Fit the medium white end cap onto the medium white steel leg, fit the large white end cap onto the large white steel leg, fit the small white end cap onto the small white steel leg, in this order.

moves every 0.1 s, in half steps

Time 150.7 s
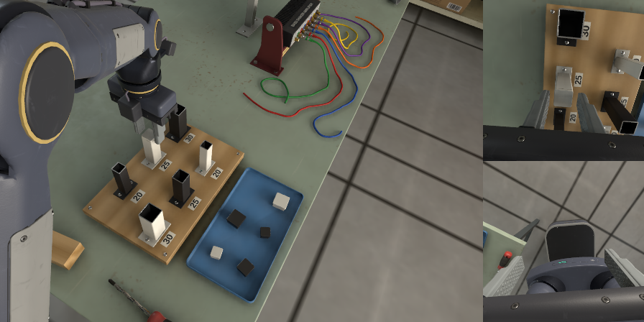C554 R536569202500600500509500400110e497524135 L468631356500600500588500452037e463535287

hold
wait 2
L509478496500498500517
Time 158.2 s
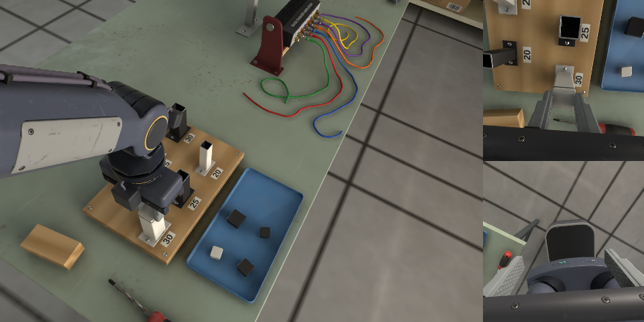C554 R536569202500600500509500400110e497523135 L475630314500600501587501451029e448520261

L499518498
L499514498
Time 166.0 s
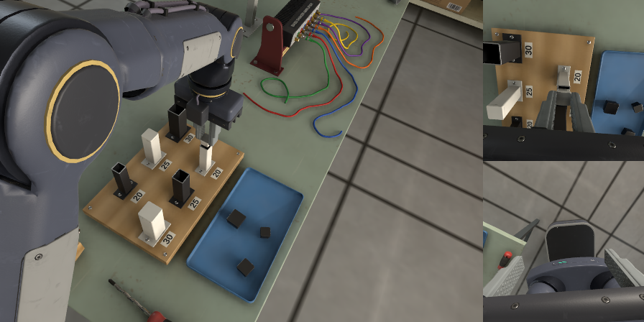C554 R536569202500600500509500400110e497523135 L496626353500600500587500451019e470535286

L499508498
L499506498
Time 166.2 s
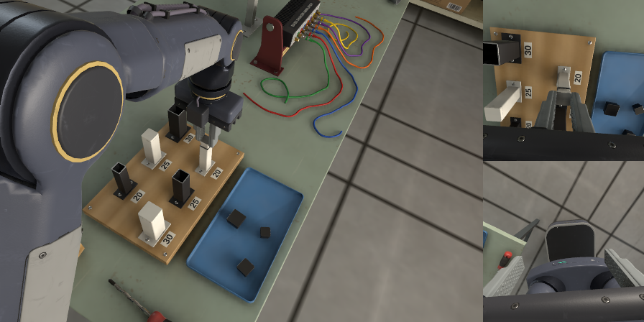C554 R536569202500600500509500400110e497523135 L496628353500600500588500452019e471536286

L499508496
hold
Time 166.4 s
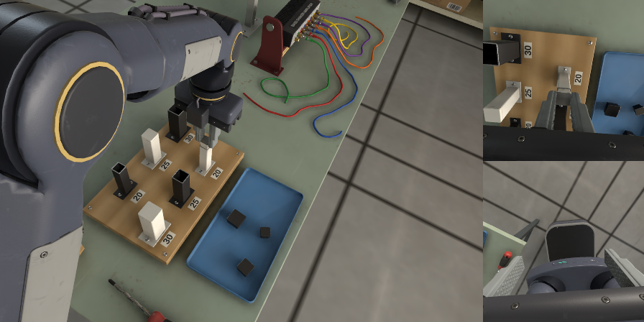C554 R536569202500600500509500400110e497523135 L496628353500600500588500452019e471536287

hold
hold
L499506498
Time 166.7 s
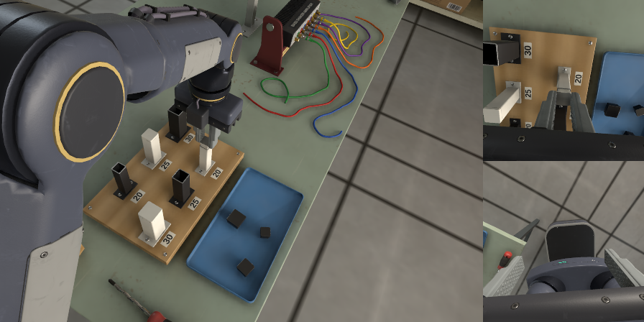C554 R536569202500600500509500400110e497523135 L496629353500600500588500452019e471536287

L499512498
L499516496
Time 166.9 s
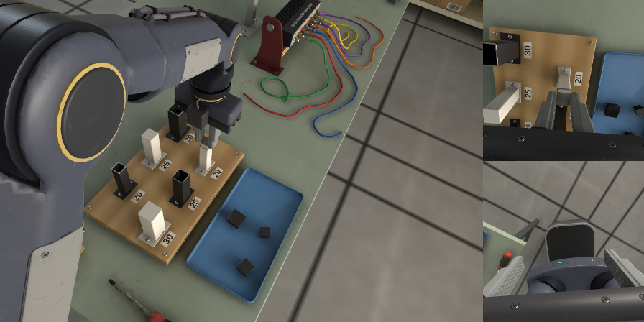C554 R536569202500600500509500400110e497523135 L496629353500600500588500452019e471536287

L499518496
L499520496
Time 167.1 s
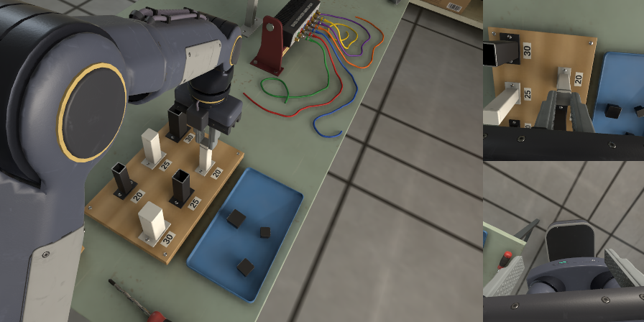C554 R536569202500600500509500400110e497523136 L496630353500600501588500452019e471536287

L499520498
L499520498
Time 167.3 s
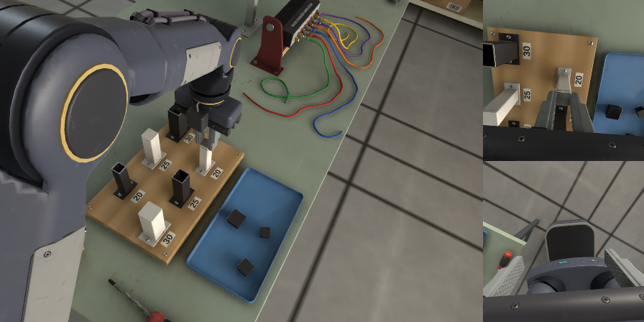C554 R536569202500600500509500400110e497523135 L496630353500600501588500452019e471537287

hold
L499514496
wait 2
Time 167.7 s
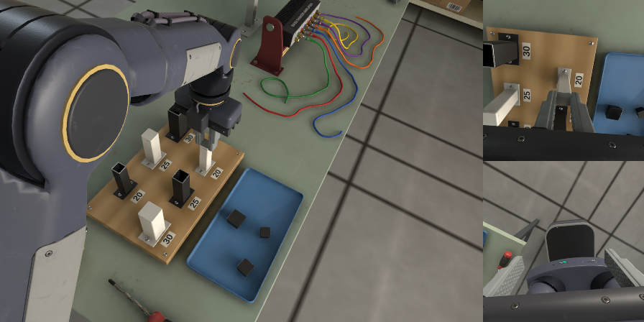C554 R536569202500600500509500400110e497523136 L496631353500600500588500452019e471537287

L499508496
L499502496
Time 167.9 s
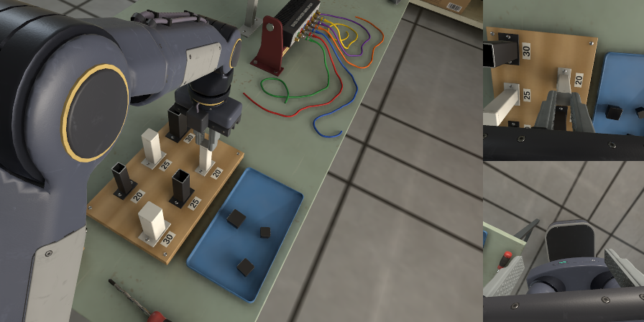C554 R536569202500600500509500400110e497523136 L496631353500600500588500452019e471537287

L499498496
L499496496
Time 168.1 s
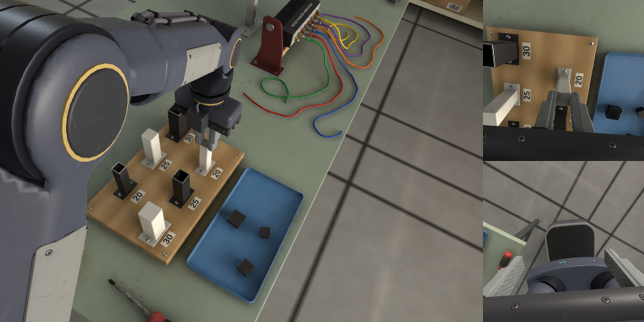C554 R536569202500600500509500400110e497524136 L496631353500600500588500452019e471536287

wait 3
L499498496500500500513
hold
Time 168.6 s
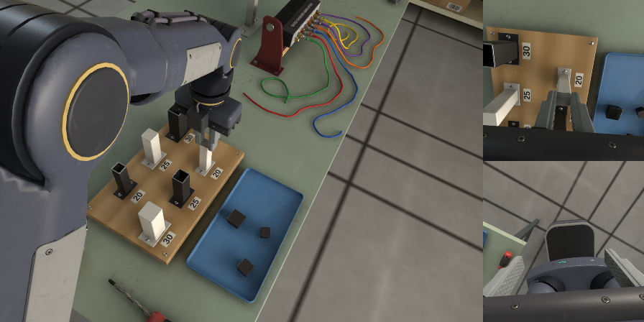C554 R536569202500600500509500400110e497523135 L496631353500600500588500452019e471536287

hold
hold
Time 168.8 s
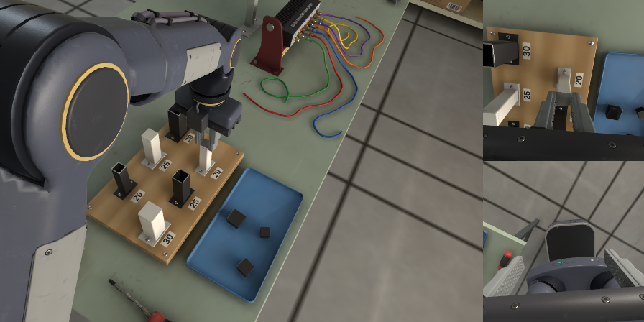C554 R536569202500600500509500400110e497523135 L496631352500600500588500452027e471536287

L499498498
hold
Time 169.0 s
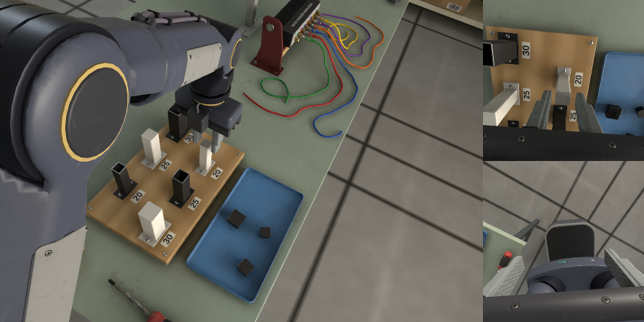C554 R536569202500600500509500400110e497523135 L496631352500600500588500452032e471536287

L497496499
L497478499
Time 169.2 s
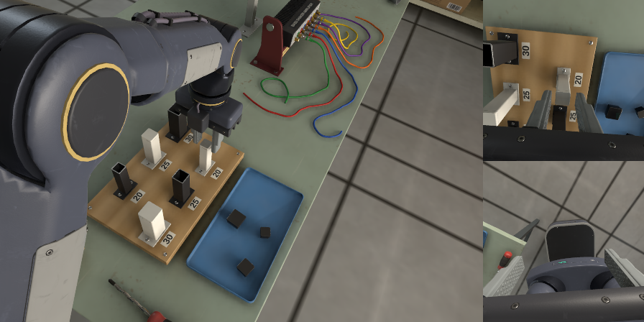C554 R536569202500600500509500400110e497523135 L497631352500600500588500452032e471536287

L497458497
L497434493
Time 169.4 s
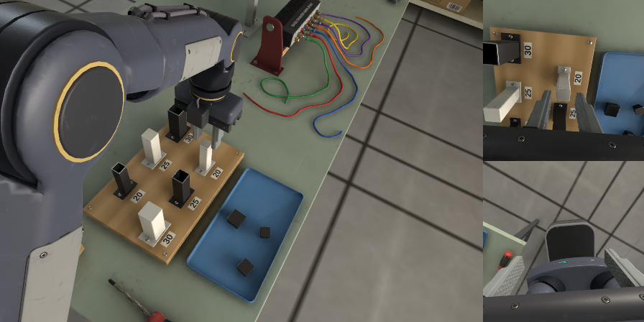C554 R536569202500600500509500400110e497523135 L496627352500600500588500452032e470535286

L494418485
L491408476
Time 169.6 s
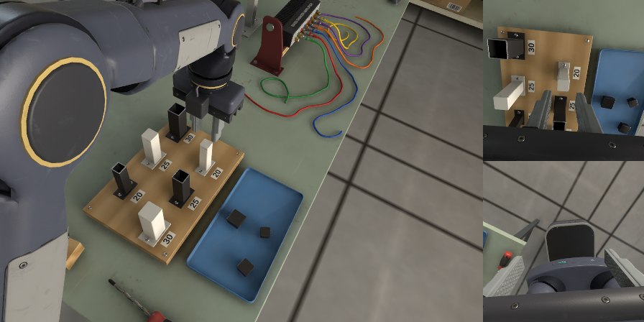C554 R536569202500600500509500400110e497523135 L496621352500600500588500452032e468532283

L487410466
L485424461
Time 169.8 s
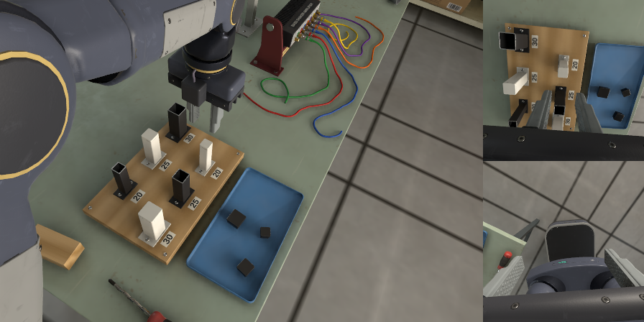C554 R536569202500600500509500400110e497523135 L495609348500600501588500452032e465529278

L485440461
L490466474
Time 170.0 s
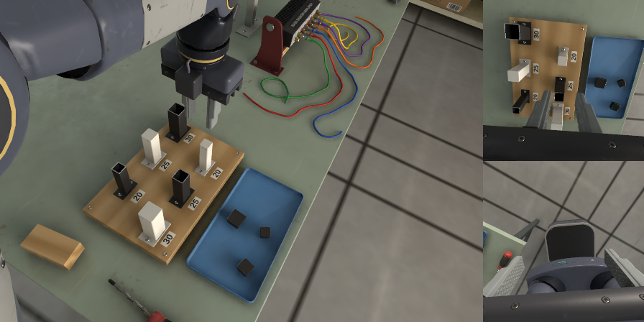C554 R536569202500600500509500400110e497523135 L494604345500600500588500452032e462526274

hold
hold
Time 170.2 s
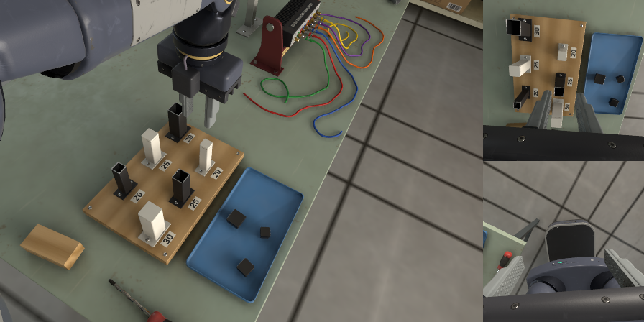C554 R536569202500600500509500400110e497523136 L493601343500600500588500452032e461526273

L499498498
hold
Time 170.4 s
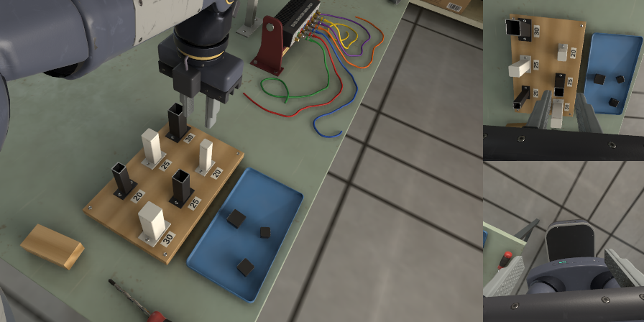C554 R536569202500600500509500400110e497523136 L493602343500600500588500452032e461526273

hold
hold
L499496498
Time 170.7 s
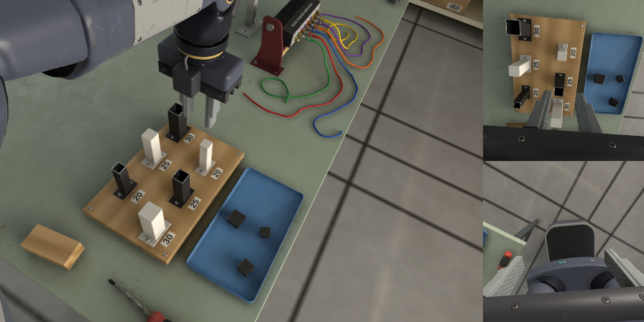C554 R536569202500600500509500400110e497523135 L493601343500600500588500452032e461526273

hold
hold
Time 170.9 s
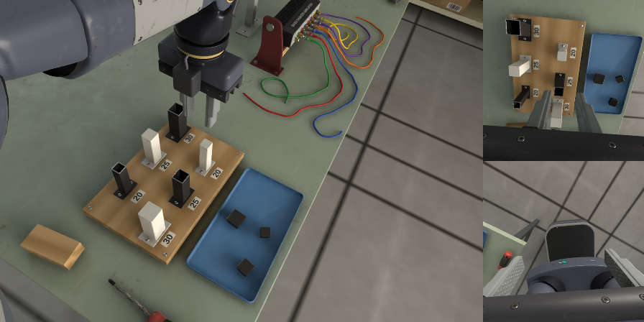C554 R536569202500600500509500400110e497523135 L493601343500600500588500452032e461526273

hold
hold
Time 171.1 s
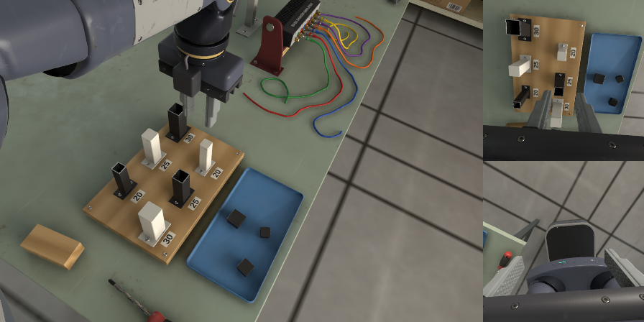C554 R536569202500600500509500400110e497523135 L493601343500600500588500452032e461526273

hold
hold
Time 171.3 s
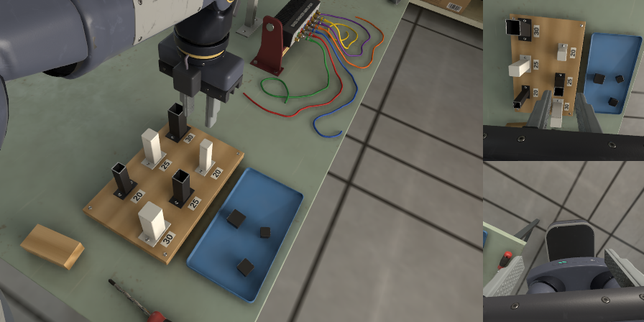C554 R536569202500600500509500400110e497523135 L493601343500600500588500452032e461526273

hold
hold
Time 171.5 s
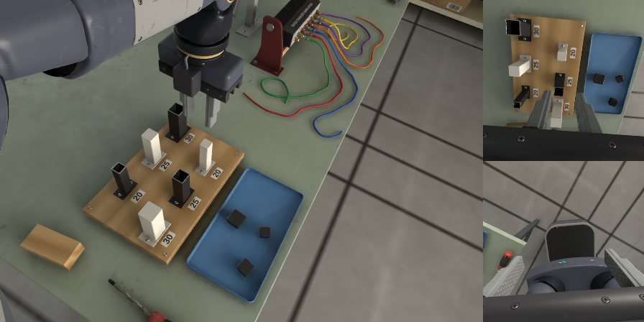C554 R536569202500600500509500400110e497523135 L493601343500600500588500452032e461526273

done
